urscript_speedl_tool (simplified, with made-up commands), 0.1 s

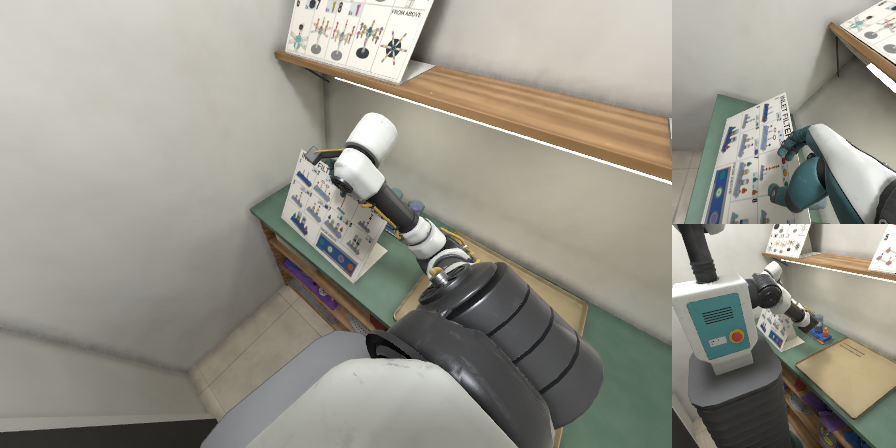R 10 398 467, -4 100 4, -29 -5 95, 41, tips 15 19 124, 24 74 126, 7 75 125, -10 40 66, -21 39 60. Base. Head -38 50. Camera 720, 0 77 64, 100 0 0

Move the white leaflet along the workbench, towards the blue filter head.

speedl(in_tool([0.003, -0.006, 0.002, 0.03, 0.03, -0.06]), a=5)
rq_move(147)
set_thumb([0.000, 0.000, 0.000])
set_index([0.000, 0.000, 0.000])
set_middle([0.000, 0.000, 0.000])
set_ring([0.000, 0.000, 0.000])
set_little([0.000, 0.000, 0.000])
set_base([0.000, 0.000, 0.00])
set_head([0.00, 0.00])
